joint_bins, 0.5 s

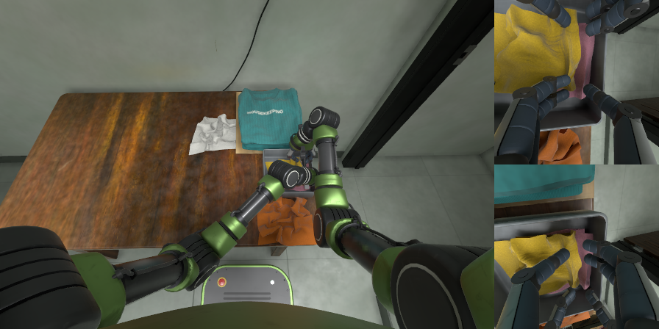R joints 3 20 80 29 -102 92, 582 -225 61, -3 -19 -98, 2 -98 19, 19, tips 0 -18 145, 12 17 146, -12 18 147. L joints -45 13 82 31 -49 115, 487 -225 62, 35 -20 -92, -6 -98 19, 18, tips 0 18 146, 12 -17 147, -12 -17 147. Torso joints 621. Base. Head 0 60. Camera 101 -2 859, 50 0 -87, 0 -100 0

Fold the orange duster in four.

127 132 150 132 106 142 37 128 128 128 128 128 128 128 128 128 142 114 174 128 93 133 37 128 128 128 128 128 128 128 128 128 128 128 128 128 128 128
